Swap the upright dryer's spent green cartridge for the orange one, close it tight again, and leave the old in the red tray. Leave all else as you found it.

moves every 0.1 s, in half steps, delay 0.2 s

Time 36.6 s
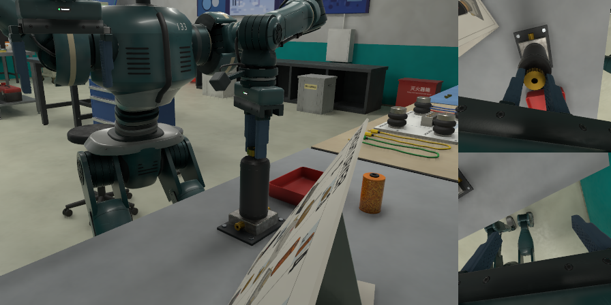C518 R439522401500600500418500443110e367464426 L514556421500600500443500582031e546488489

hold
hold
L498500501500500500515
L498500501500500500507
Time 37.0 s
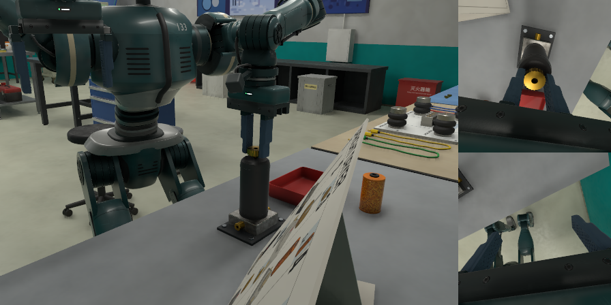C518 R439522401500600500418500443110e367464426 L514556421500600499428501569031e545487489

hold
hold
L502500499501508502500
L500500500500548500500
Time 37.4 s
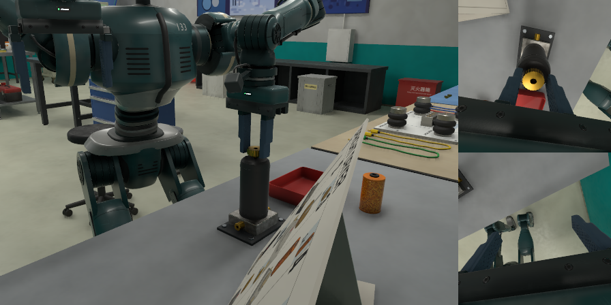C518 R439522401500600500418500443110e367464426 L514556422500600499428501569038e545487489

L500500500500588500500
L500500500500608500500
L502500499499614498500
L500500500498614499500
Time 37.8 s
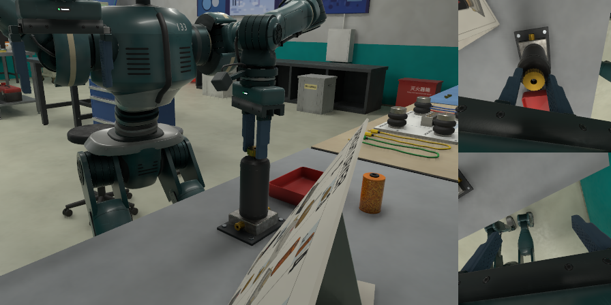C518 R439522401500600500418500443110e367464426 L514556422500600500473500596038e546489489

L500500500500612500500
L500500500500614500500
L499500498498612501500
L502500499498610499500
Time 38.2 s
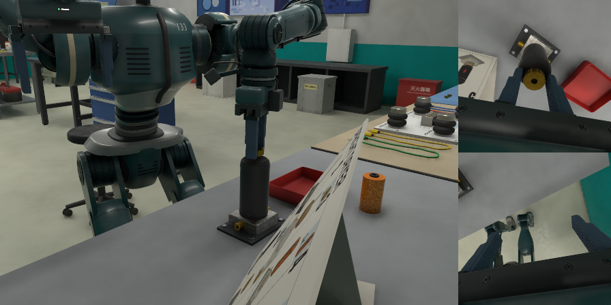C518 R439522401500600500418500443110e367464426 L514556422500600500555500584038e547493489

L500500500499612498500
L500500500499614498500
L500500500500614500500e502504501
L500500500500612500500
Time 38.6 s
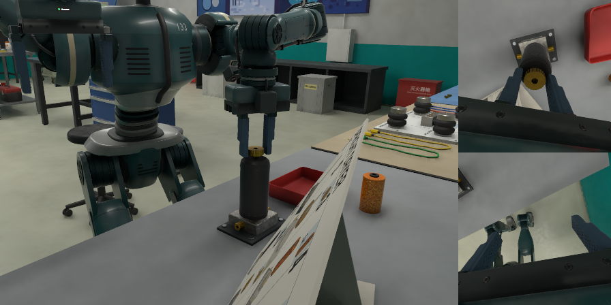C518 R439522401500600500418500443110e367464426 L514556421500600500599500516038e548496489

L500500500500612500500
L500500500500614500500
L500500500498614501500
L500500500498614501500
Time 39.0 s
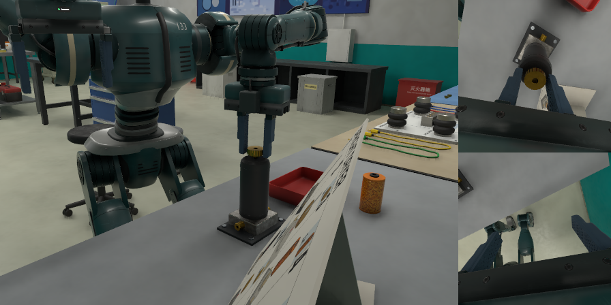C518 R439522401500600500418500443110e367464426 L514556421500600500578500438038e548497488

L500500500500610500500
L500500500499612498500
L500500500499612498500
L500500500500612500500
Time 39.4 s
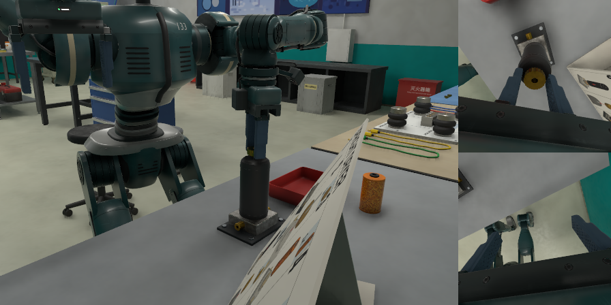C518 R439522401500600500418500443110e367464426 L514556421500600500496500400038e549499488

L500500500500612500500
L500500500500612500500
L500500500500614500500e501498502
L500500500500612500500
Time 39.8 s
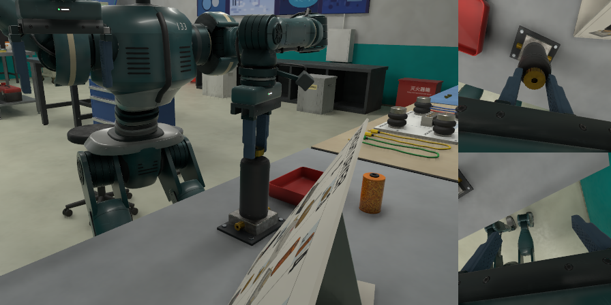C518 R439522401500600500418500443110e367464426 L514556422500600500430500428038e549501488

L500500500498612499500
L500500500498612501500
L502500499500604500500
L502500499499566498500
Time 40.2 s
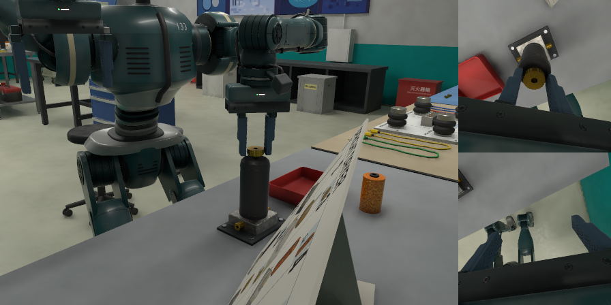C518 R439522401500600500418500443110e367464426 L514556422500600500400500503038e549502489

L500500500500524500500
L498500501500504500500
L500500500500500500489
hold
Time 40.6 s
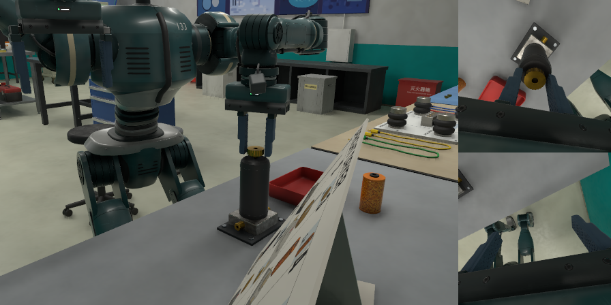C518 R439522401500600500418500443110e367464426 L514556422500600500406500533038e549502488

L500500500
hold
L500500500500492500500
L500500500500458500495
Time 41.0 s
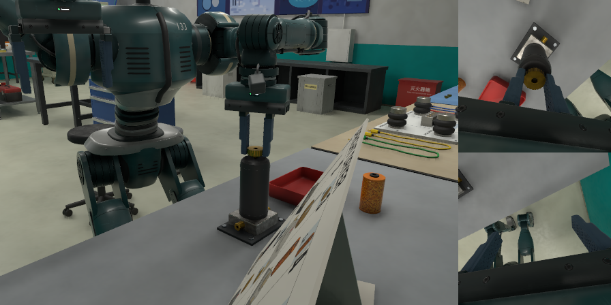C518 R439522401500600500418500443110e367464426 L514556421500600500405500533031e549502488

L500500500500420500500
L500500500500402500500
L500500500501400502500
L500500500501400502500
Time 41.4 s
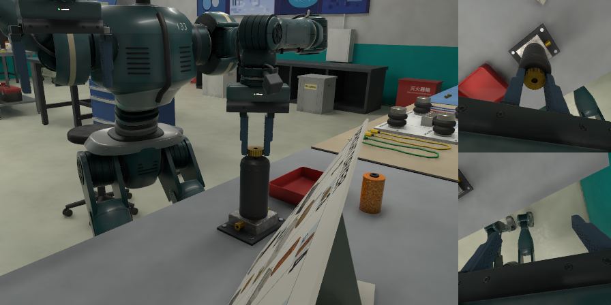C518 R439522401500600500418500443110e367464426 L514556421500600500403500475031e549502488

L500500500501398502500
L500500500501398502500e498486499
L500500500501400502500
L500500500501396502500
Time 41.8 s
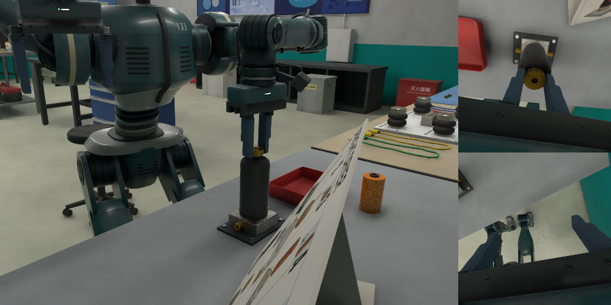C518 R439522401500600500418500443110e367464426 L514556421500600500446500416031e549500488

L500500500500398500500
L500500500500398500500
L500500500501398502500
L500500500501398502500
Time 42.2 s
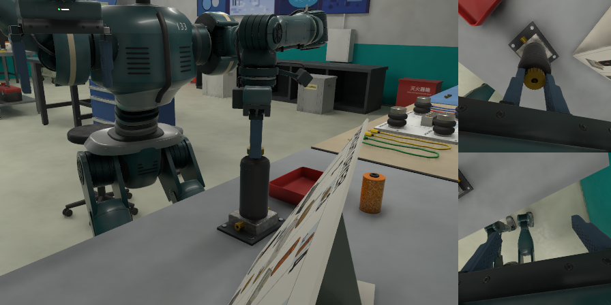C518 R439522401500600500418500443110e367464426 L514556421500600500519500402031e549498489

L500500500502406499500
L500498500502440499500
L498496501500478500500
L500496500
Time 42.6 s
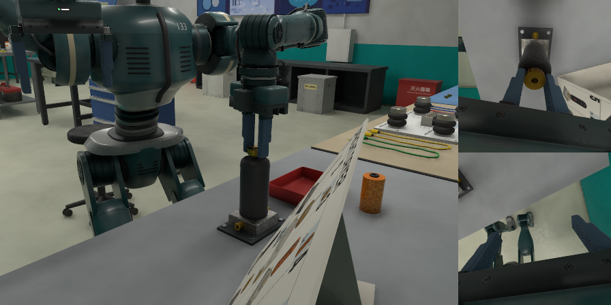C518 R439522401500600500418500443110e367464426 L514556422500600500566500425031e549498488

hold
hold
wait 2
R497500497499502498500
R490498492499504498500
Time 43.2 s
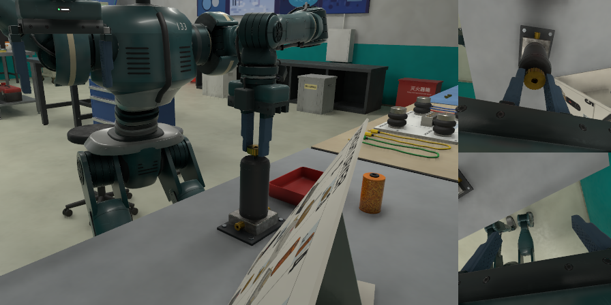C518 R439522401500600500418500443110e367464426 L514555422500600500568500426031e549497489

R483496490499506496500
R477496486498510494500e474508511
R472496481497512490500e467512515
R467496478497514488500e461518517
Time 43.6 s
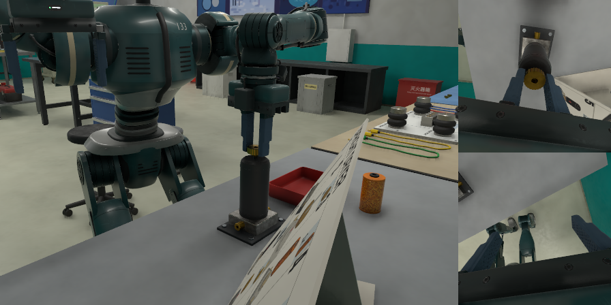C518 R435522399503600499415502447110e363466427 L514555422500600500567500426031e549497489

R463498477499514488500e457526516
R461502478500516485500e453534517
R461506478500516484500e450542516
R463510479501516481500e450548516
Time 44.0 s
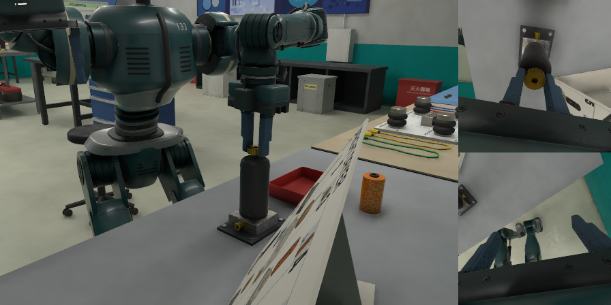C518 R428521394513599497410510457110e354471430 L514555422500600500567500426031e549497489

R466514480502516479500e452558515
R472520483502514479500e458566512
R484526486504512478500e462574506
R497532490506508476500e473578499
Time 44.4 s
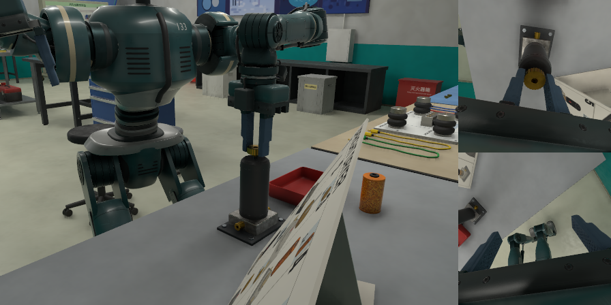C518 R420524390528596496409525468110e343484434 L514555422500600500567500426031e549498489

R513536494508506475500e483584492
R528536496508502475500
R544534500508496475500e507586479
R556530507506492478500e519582470
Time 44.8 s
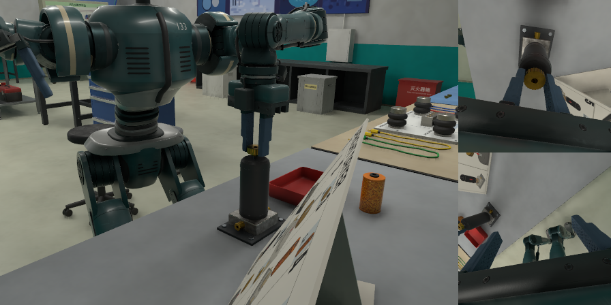C518 R424532388547588500415546473110e339502432 L514555422500600500567500426031e549497489

R563528512508490483500e532576464
R572522513507486488500e543568459
R573518515507484494500e554554454
R567516517506484500500e558538455
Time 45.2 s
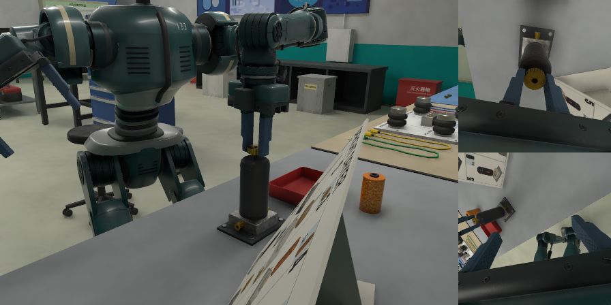C518 R436537390557582508423556470110e346518425 L514555422500600500567500426031e549497489

R563516516506484507500e566526453
R556514516504484513500e568514454
R552510515501484518500e569502456
R545504514498486521500e568492460
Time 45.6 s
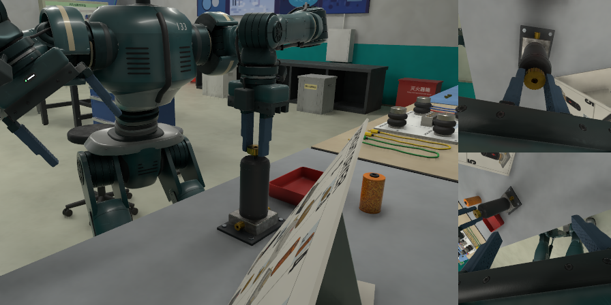C518 R449541393551584518424554463110e360525414 L514555422500600500567500426031e549497489

R541500512494486522500e567486465
R536498509492486525500e566472467
R531494506489488526500e563470472
R526488503486490525500e560466477
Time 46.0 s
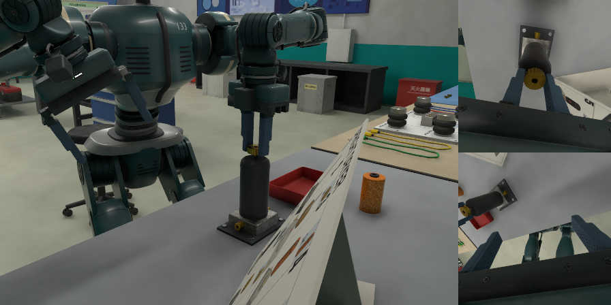C518 R458541396534592520421540453110e375521406 L514555422500600500567500426031e549497489

R521486502486492525500e557464482
R516486500486494523500e550462486
R514484498485496521500e543462490 Le500504500
R512484497486498518500e537466492
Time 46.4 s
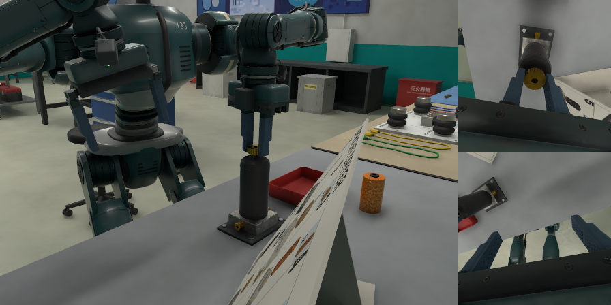C518 R463539396513599511418517445110e387514402 L514555422500600500567500426031e549497489

R510484497487498514500e530468496 Le500500500
R505486496489498511500e522472498
R503488497491498511500e518480499
R501492498494500508500e516484500
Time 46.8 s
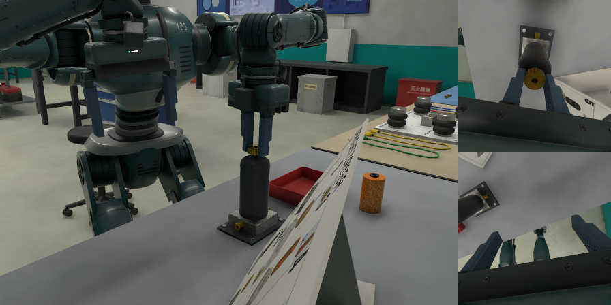C518 R465536396504600503418505443110e393507401 L514555422500600500567500426031e549498489

R502496499
R500498500498500501500
hold
R500500500
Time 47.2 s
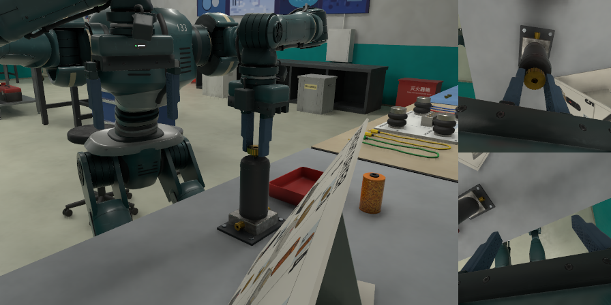C518 R465534396500600500418500443110e396505401 L514555422500600500567500426031e549498489

hold
L500494500
L500476500
R505500503500500500471 L503460503500502500500
R520504511e515490500 L515462517500514500500
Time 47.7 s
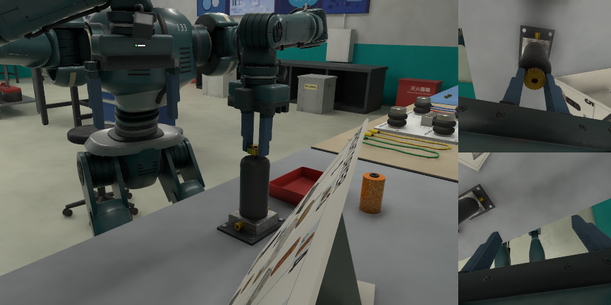C518 R465534396500600500418500443110e395505401 L514554422500600500567500426031e549497489

R539508520502500499500e525478501 L531472531500526500500e527482532
R559510533e542462503 L548488545500532500500e540490547
R574512542e558456507 L556498553500534500500e547498558
R581514544e569474508 L560506558500536500500
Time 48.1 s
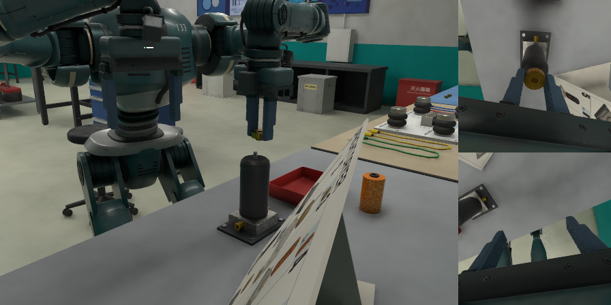C518 R471535399500600501418501443084e401500401 L519547426500600500557500418031e554493495

R583516544e577492510 L562508560500536500500
R583520544e578498514 L565512561502536499500
R586522547e582502519 L567514562502536499500
R583522545 L565514563500536500500
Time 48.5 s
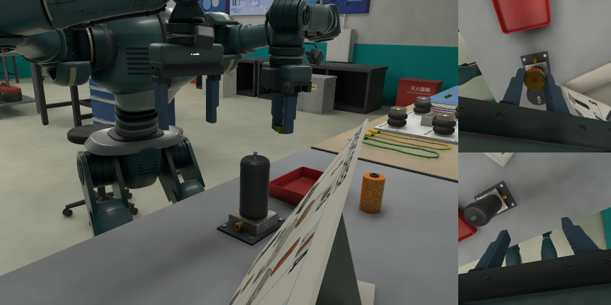C518 R489539408500600501418500443081e418496404 L532549439500600499534500406031e564496510

R581524544 L565516563499536498500
R576528541 L565518563499536498500
R564532536 L565520563502536499500
R542534524 L565520563502536499500
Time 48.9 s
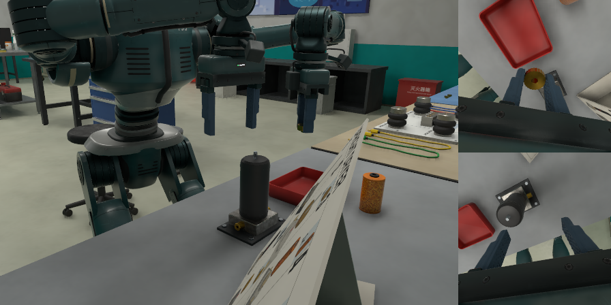C518 R506544417500600501418500443081e435498409 L546552452500600499507499400031e570499526

R520528511 L562522558500536500500
R507516502 L557526555500536500500e505512565
R502506499 L556530553502536499500e502508562
L554534552501536498500
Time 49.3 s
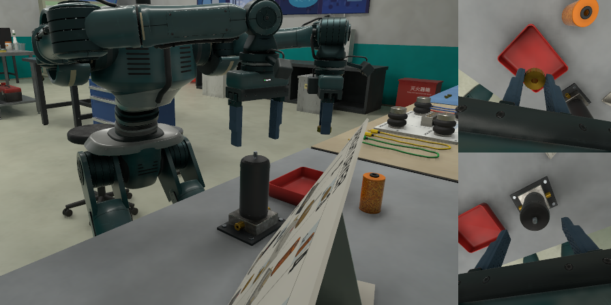C518 R514550422500600501418500443081e441501412 L560557465500600499480499402031e573503542

L551540548499536498500
L545544544500536500500
L542548540500536500500
L537552535500536500500
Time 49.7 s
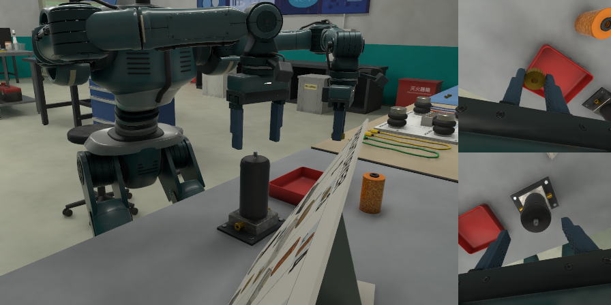C518 R514551422500600501418501443081e440501412 L571565476500600500455500411031e572506553

L531556531499536498500
L525564524500536500500
L519568517500536500500
L513568511500532500500
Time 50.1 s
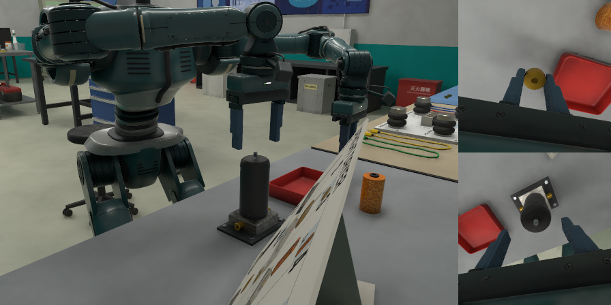C518 R514551422500600501418501443081e440501412 L578577483500600500433500426031e572510558

L508562506499526498500
L502548501
L500534500500504500500
L500516500
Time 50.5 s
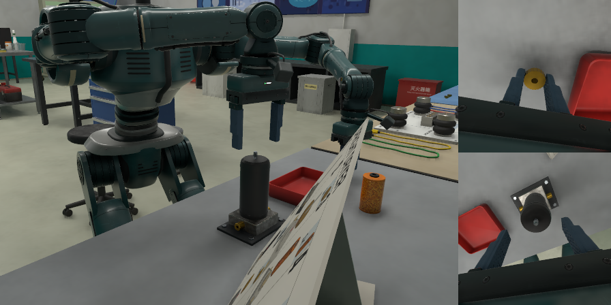C518 R514551422500600501418501443081e440501412 L581591486500600500418500442031e572514557

L500504500
R500500500
hold
L500500500
hold
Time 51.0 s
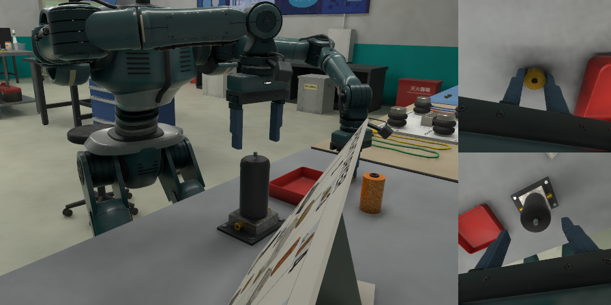C518 R514551422500600501418501443081e440501412 L581594485500600500418500443031e572514556

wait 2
R499520498498500501500 L500500500500500500515
R499542498 L500500500500500500513
R499554498
R499554498499500498488
R498552499
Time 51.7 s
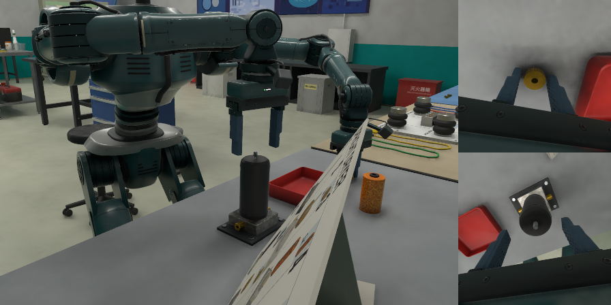C518 R514558421500600500418500443081e440504412 L581594485500600500418500443044e572514556

R499540498500500500500 L500498500500500500507
R500522500 L500482500
R501508502500500500480 L499462502
L499438502
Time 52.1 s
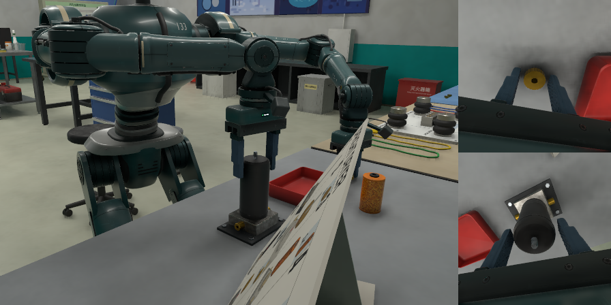C518 R514566421500600500418500443069e440509411 L581593485500600500418500443051e572514557

L500420500
L500412500
L500408500
L500408500
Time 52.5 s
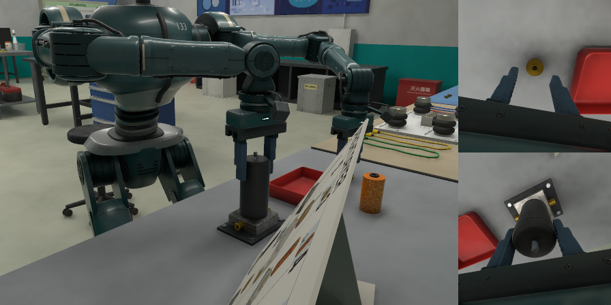C518 R514567421500600500418500443056e440509411 L581579486500600500418500443051e571510560

R500500500500500500490 L500408500
L501414502
L501422502e499478498
L500440500e500480494
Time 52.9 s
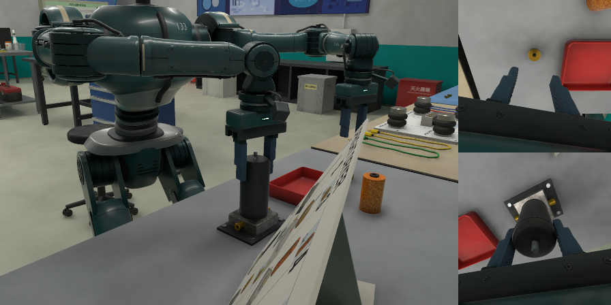C518 R514567421500600500418500443056e440509411 L581559486500600500418500443051e571506561

L500460500e500486494
L500480500
hold
hold
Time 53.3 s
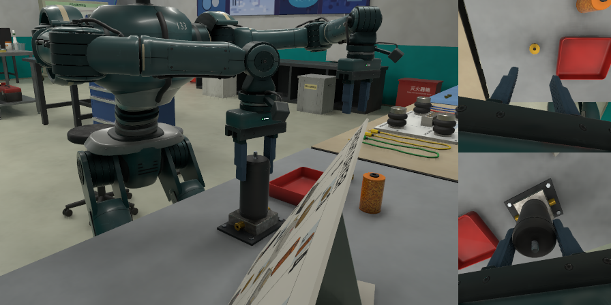C518 R514567421500600500418500443056e440509411 L581547486500600500418500443051e571503560

hold
R500480500
R500460500
R500442500
R500436500 L497500497
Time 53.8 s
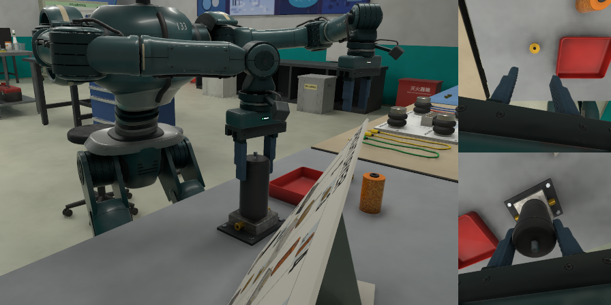C518 R514564421500600500418500443056e440507411 L581547486500600500418500443051e571503560

R500430500 L483500482
R500432500 L463500463
R500430500 L443500445
R500430500 L429500432
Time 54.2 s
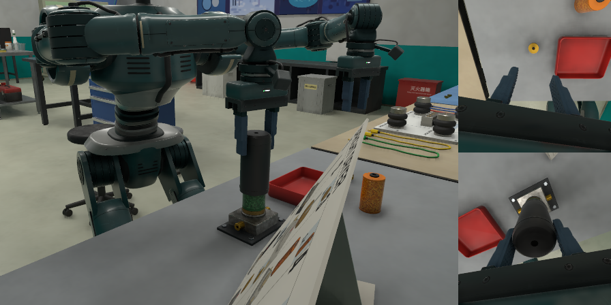C518 R514548421500600500418500443056e440500412 L577547482500600500418500443051e572503556

R500432500 L423500426
R495434497 L419500423e498480419
R471448485 L421500424e494482417
R444462472 L420498422e489486414
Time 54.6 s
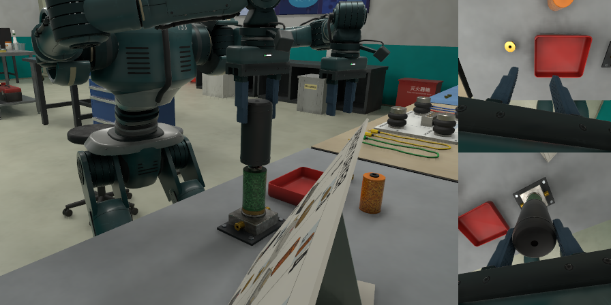C518 R514535421500600500418500443056e441493414 L563547468500600500418500443051e572500540

R424476459 L419500423
R414486453e415480470 L420502422
R409492450e408478474 L420502422
R408494451 L419502425
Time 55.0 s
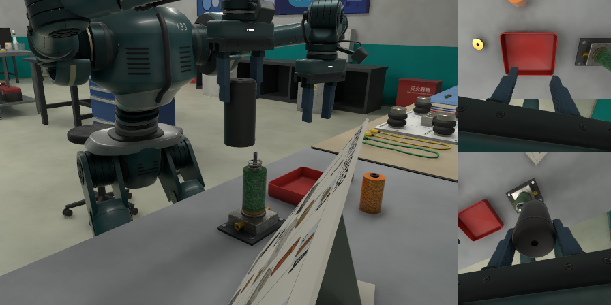C518 R501528415501600500418501443056e426489408 L546547452500600500418500443051e569498521

R408498451 L419504423
R410502452 L421506424
R415504455 L424508428
R420508458 L429510430
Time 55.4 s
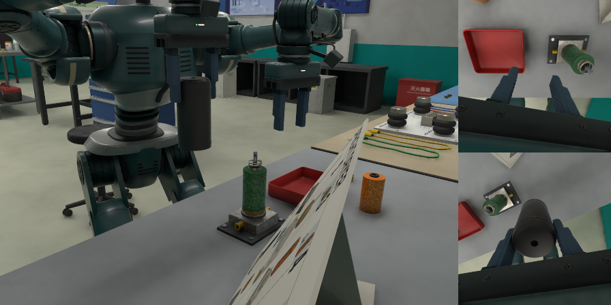C518 R482527404501600500418501443056e406490403 L528548435500600500418500443051e559497501

R441512468 L448514448
R464516481 L469518469
R483510492 L488512487
L497504497
